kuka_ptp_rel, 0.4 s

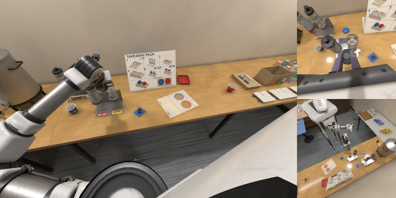R joints -60 87 73 125 114 86 -57, 756 -23 309, 60 -7 -80, -11 -99 0, 22. Torso joints 673. Base. Camera 241 -35 703, 60 -30 -74, -45 -89 0

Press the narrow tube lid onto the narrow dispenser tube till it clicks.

PTP_REL {A1 2.85, A2 0.37, A3 0.81, A4 -3.17, A5 0.92, A6 -0.63, A7 0.09}
GRIP(11.3)
